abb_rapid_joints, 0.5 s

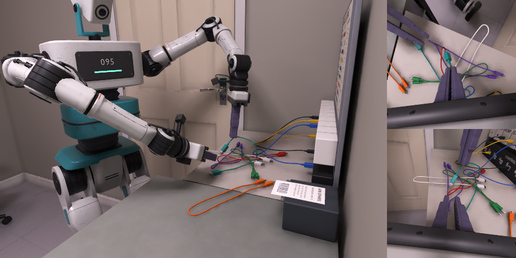R joints 88 2 -128 73 23 26 -118, 438 206 854, -11 88 -47, 99 13 0, 14. L joints -48 132 28 100 -59 61 78, 444 326 910, -6 -7 -100, -77 63 0, 3. Torso joints 352. Base. Camera 1013 -391 1193, -71 64 -27, 68 73 -4
T_ROB_R: MoveAbsJ [88.1,2.2,-128.2,73.4,22.6,26.0,-117.9], vmax, fine, tool0;
T_ROB_R: g_MoveTo 14.2;
T_ROB_L: MoveAbsJ [-47.5,132.4,27.7,100.5,-58.6,61.0,78.3], vmax, fine, tool0;
T_ROB_L: g_MoveTo 2.5;
Set_torso [351.8];
Set_base [0.0,0.0,0.0];

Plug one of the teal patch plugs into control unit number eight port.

T_ROB_R: MoveAbsJ [100.1,21.7,-130.8,97.9,24.1,19.7,-120.4], vmax, fine, tool0;
T_ROB_R: g_MoveTo 19.2;
T_ROB_L: MoveAbsJ [-44.8,130.3,24.0,107.5,-61.3,56.3,94.7], vmax, fine, tool0;
T_ROB_L: g_MoveTo 0.0;
Set_base [0.0,0.1,0.0];
